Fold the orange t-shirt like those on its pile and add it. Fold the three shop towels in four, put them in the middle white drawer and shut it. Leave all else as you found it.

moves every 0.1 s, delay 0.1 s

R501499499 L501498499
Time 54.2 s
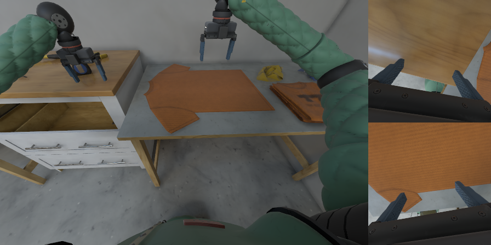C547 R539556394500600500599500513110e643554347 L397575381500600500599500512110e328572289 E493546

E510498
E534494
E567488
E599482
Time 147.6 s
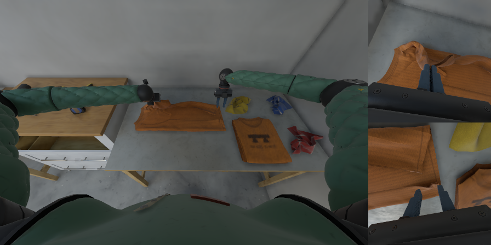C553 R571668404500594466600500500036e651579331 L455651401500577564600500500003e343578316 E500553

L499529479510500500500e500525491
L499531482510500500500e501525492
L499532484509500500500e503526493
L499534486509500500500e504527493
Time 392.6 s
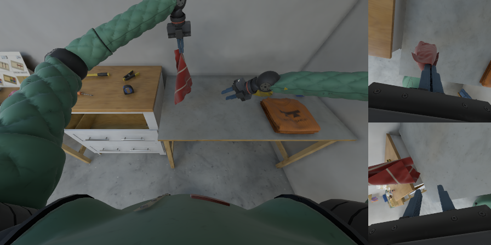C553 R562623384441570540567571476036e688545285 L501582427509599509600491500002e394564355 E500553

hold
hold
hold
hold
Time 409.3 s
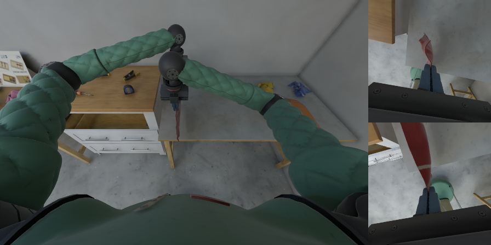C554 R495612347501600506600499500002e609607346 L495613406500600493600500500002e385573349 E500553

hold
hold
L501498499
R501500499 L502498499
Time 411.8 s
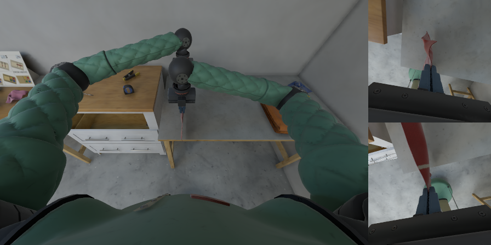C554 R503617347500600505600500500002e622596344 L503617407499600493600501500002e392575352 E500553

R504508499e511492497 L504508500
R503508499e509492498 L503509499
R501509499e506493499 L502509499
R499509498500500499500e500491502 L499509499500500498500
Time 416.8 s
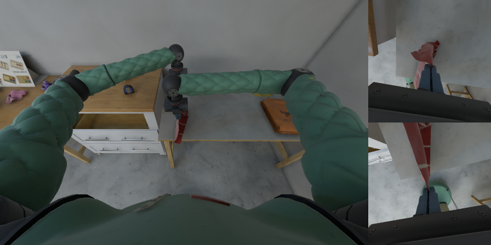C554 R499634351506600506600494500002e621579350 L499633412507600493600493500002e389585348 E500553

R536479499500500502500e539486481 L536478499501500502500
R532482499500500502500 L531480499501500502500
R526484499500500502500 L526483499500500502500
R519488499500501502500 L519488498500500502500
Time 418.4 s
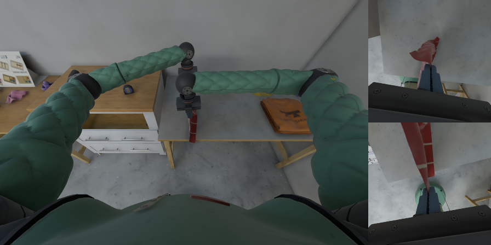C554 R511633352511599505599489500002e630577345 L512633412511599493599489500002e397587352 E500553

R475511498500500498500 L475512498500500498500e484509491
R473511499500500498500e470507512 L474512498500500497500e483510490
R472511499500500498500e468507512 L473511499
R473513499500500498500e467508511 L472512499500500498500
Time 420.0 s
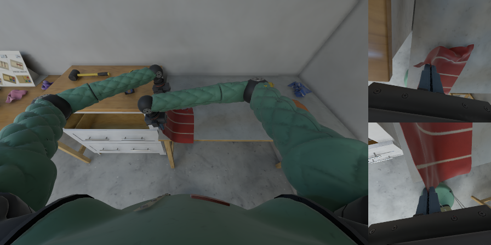C554 R471662352518598505598482500002e586595357 L471662412518598493598482500002e367597331 E500553

hold
hold
hold
L501498499
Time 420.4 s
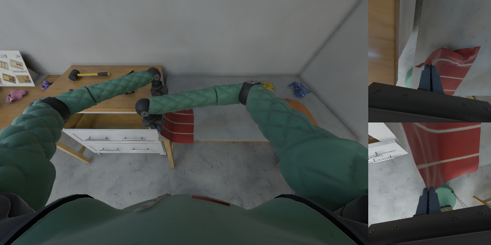C554 R468665352517598506598483500002e583597357 L468665412518598493598482500002e366599330 E500553

hold
hold
hold
R511497498500500504500e517500498 L512497498500500505500
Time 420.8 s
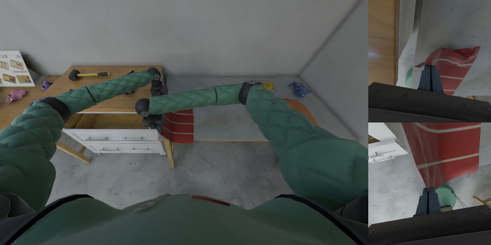C554 R467665352517598506598483500002e582597357 L468665412518598493598482500002e366599330 E500553

R521496497500500509500e536503493 L523496497500500509500
R527496497500501512500e545505489 L529495497500500512500
R526497497500501512500 L528496497500500512500
R523498497500500511500 L526497497500500512500
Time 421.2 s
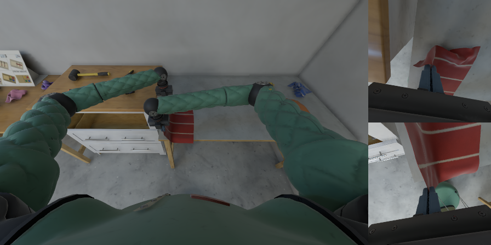C554 R475665351507600505600493500002e596597354 L475664412507600493600493500002e374597336 E500553

R521499496500500511500 L524497497500499511500
R521499496500500512500 L524498497500500512500
R523498497500500513500 L526499496500500513500e542495522
R524498497500500513500 L527498496501500513500e544494522
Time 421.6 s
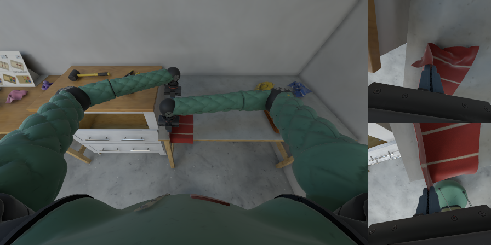C554 R483664350490599506599510500002e614601347 L485664411490599493599510500002e387595344 E500553

R524499496500500512500 L526498496501500513500e544496519
R522500496500500513500 L525499497500500513500e546498517
R521501497500500513500 L523501497500500512500e546500515
R521505498500500513500 L523505496500500513500e548496515
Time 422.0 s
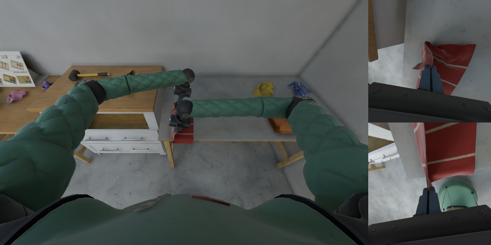C554 R493664349471596505596529500002e633603335 L496664410471595493596529500002e402593352 E500553

R520509497500500513500 L523509497500500513500e553487517
R519513497500500513500 L523512497500500513500e555485515
R517515497501500513500 L520513497500500513500e555485512
R515516497500500512500 L517515497500500512500e554487509
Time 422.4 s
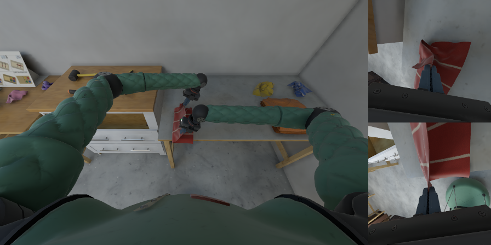C554 R501668348453588505588547500002e649606321 L506668409453588493588547500002e421587359 E500553

R513515497500500510500 L514513499501500510500e550491506
R511515498500500509500 L512514498501500508500e542502501
R509516498500500508500 L511515497500500506500e537512498
R509517498500500507500 L510517497500500506500
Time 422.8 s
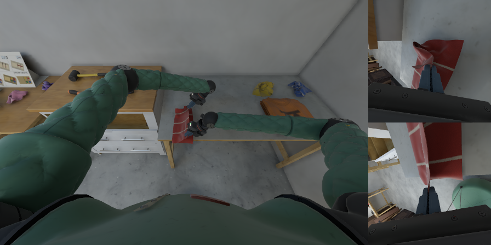C553 R507676348440580505580560500002e658609309 L512675409439579493579561501002e439583362 E500553

R508517498500500506500 L509517498500501506500
R507518497500500506500 L507518498500501507500
R505517498501500506500 L506517498500500506500
R502511498501500504500e501501498 L503509499501500504500
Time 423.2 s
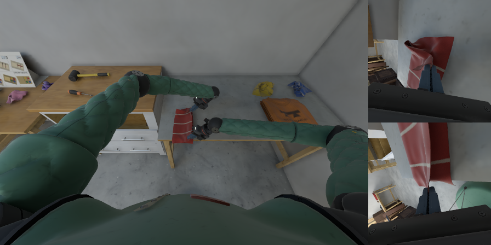C553 R511684347432573505573568500002e663611303 L517684408432573493573568500002e451589360 E500553

hold
R498499499
L499499498
hold
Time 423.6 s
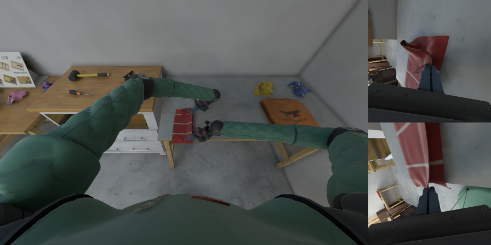C553 R512687347429571506571571500002e663612302 L517686408429570493571571500002e454591359 E500553

hold
L499499499
R498498498
hold
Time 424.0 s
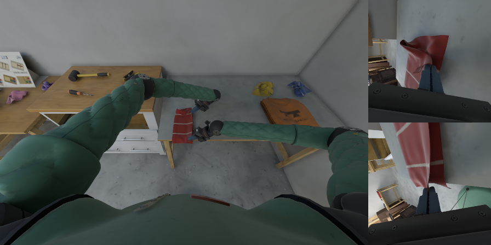C553 R512687347430571506571571500002e663612302 L518686408429570493571571500002e455591359 E500553

hold
hold
hold
R499503498 L500502498
R499506498499500500514 L501504497500500500515
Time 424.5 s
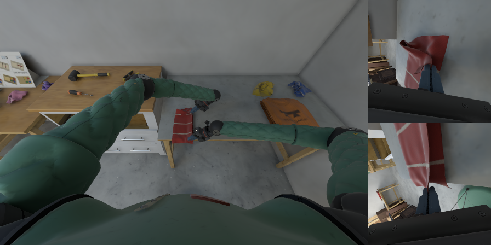C553 R512687347430571506571571500002e663612302 L518686408429571493571571500002e455591359 E500553

R499505498499500500505 L500504497500500500505
R498503499500500500510 L499501499500500500511
R496500499 L497499499
R496496498500500500512 L496496499500500500512
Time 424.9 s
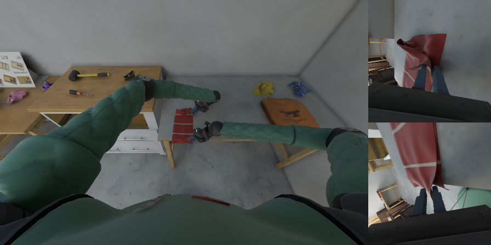C553 R512689347429571505571571500006e662613302 L518689408429571493571571500006e455592359 E500553

R498495498 L498495499
R501496499 L502495498
R507496499 L507496498
R512496499 L512496499
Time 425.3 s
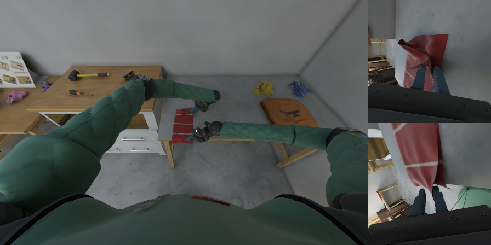C553 R512688347429571505571571500018e663613302 L518687408429570493571571500018e455592359 E500553

R515496499 L515496499e526503496
R514496498 L514496499
R513496497501499499500 L513495499500500499500
R512496496502499499506 L510494498500500497504
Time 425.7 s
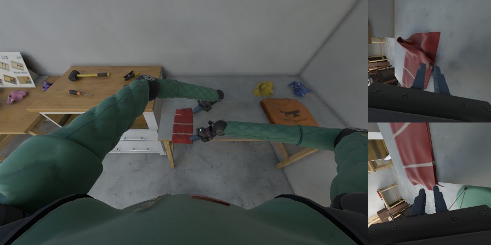C553 R518687347429571505571571500018e667609299 L524686408429570493570571500018e461591358 E500553

R509494494505498498500 L506490499500500492500
R507493491507496496507 L501486499500500488506
R506492490508495495500 L499484498500500486500
R505492489508495496506 L500484498500500486503
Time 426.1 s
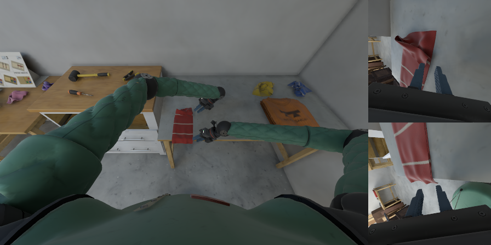C553 R522685345431572508573568507029e670606295 L527683408437577493577563500024e456589359 E500553

R506492489508495496500 L500483498500500486500e478494503
R507492489508495496505 L501484498500500486503
R507492490508495496500 L501484499500500486500
R506493490507495496500 L500485499500500487500
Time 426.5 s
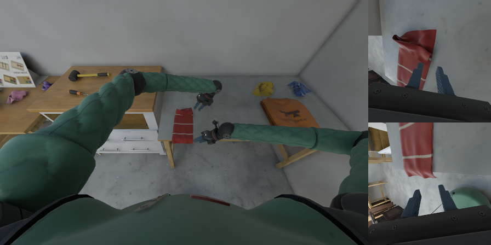C553 R526682341435575512576562521040e674604292 L528676407455589493589546500030e443586361 E500553

R503495493504497497500 L499489499500499492500
hold
hold
hold
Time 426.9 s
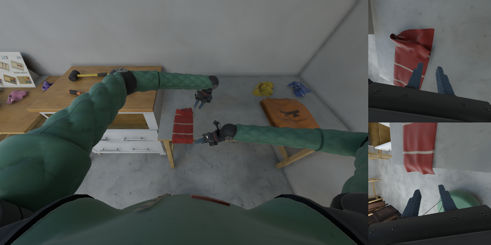C553 R528680339438577514577557528040e676602290 L528672407466594493594534500030e436585361 E500553

hold
hold
hold
L498498499
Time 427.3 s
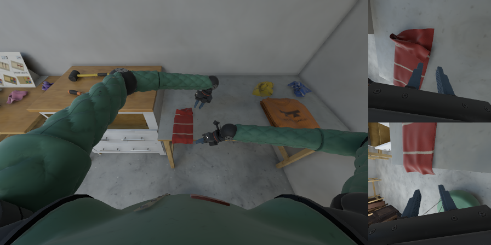C553 R528680339438577514577557528040e675602290 L528673407466594493594535500030e435585361 E500553

hold
hold
hold
R496501499505497496505 L496500498500500498503
R492504499511494492504e490506513 L493502497500500497496
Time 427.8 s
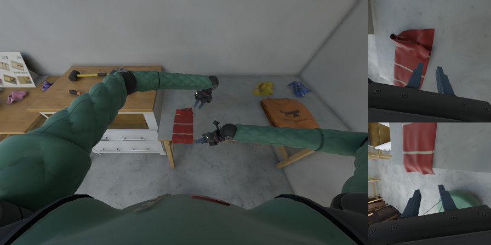C553 R528680339438577514577557528040e675602290 L528673407466594493594535500030e435585361 E500553

R490504499513492490500 L491503497501500497500
R491503499512493490500 L492502497501501497491
R491504499512493490500 L492502497500500497500
R492505499512493490504 L493502497500500497500
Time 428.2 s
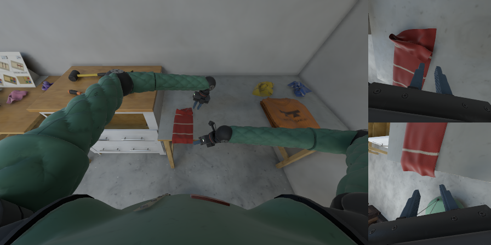C553 R525682339446582521580541544044e671606295 L525674407470595494595530500024e430586360 E500553

R493504500512492491500 L494502498501500497500
R493504500512492491506 L494501498501500497496
R492503499512493490500 L494501497500500497500
R492503499512493490500 L493502497500500496500e494504498
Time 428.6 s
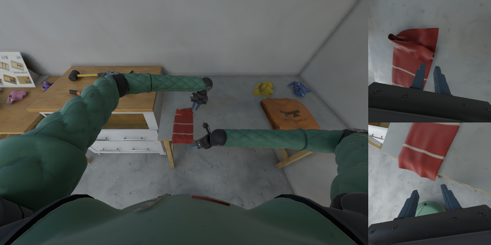C553 R522685339455584530578520559050e666610299 L523676406474596494596526500020e425588359 E500553

R492503500512493490500 L493502497500500496500
R494504500512493490504 L493501498500500497496
R494504500512492490500 L495501497500500497500
R494503501512492490500e487504513 L495501498501500497500
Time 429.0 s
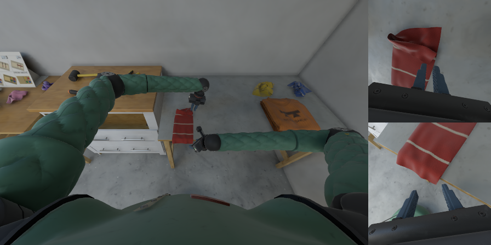C553 R519687339463584541572498569054e661615303 L520677405479598494598521500016e421588359 E500553

R494503501512493491500e487504513 L495501498501500497500
R494503501512493491505 L495501498500500497496
R495503500512493490500 L495501497500500497500
R495503500512493490500 L495500498501500497500
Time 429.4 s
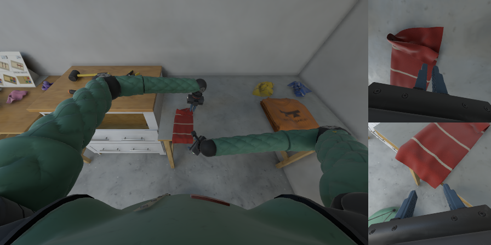C553 R517689340469580552562475575059e656617307 L519678405483598495599517500012e416590357 E500553

R495503501512493491500 L496500498501500497500
R495502501512492491504 L497500498500500497497
R496502502512492490500 L497500498500500497507
R497503502512493490500e489501510 L496500498500500497500
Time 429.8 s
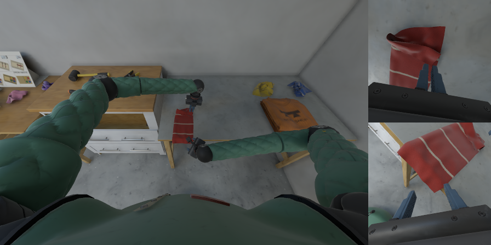C553 R515690341474573563548454574063e651620310 L517679404487599495599513500008e413591356 E500553

R496503502512493491500 L496500499500500497500
R497502502512493490504 L497500499500500496500
R497502502512493490500 L498500498501500496500
R497502502512492491500 L497500498501500497497
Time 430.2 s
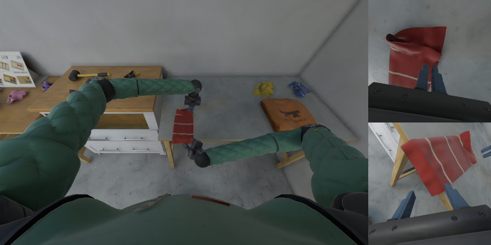C553 R514692342477565573532435569067e647622313 L516680404492600495600508500009e409592355 E500553

R498502502512492490500e492499509 L498499499500500497500
R498501503513493490504 L498499499500500497491
R498502504512493491500 L498499499501500497500
R499503503511493491500 L499499499501500497500
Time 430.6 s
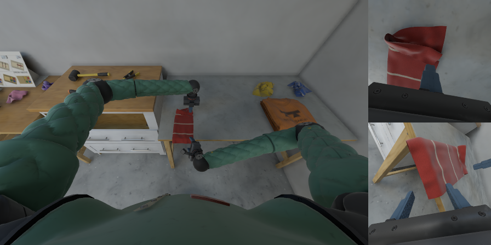C553 R514693344476554581514419558071e643623316 L516680404497600496600503500000e406593354 E500553

R499501506509494493500e495495508
R499501510505497496500e496493508 L499498499500500499500
R500501517503499498500e497493508
R500502521e498492508
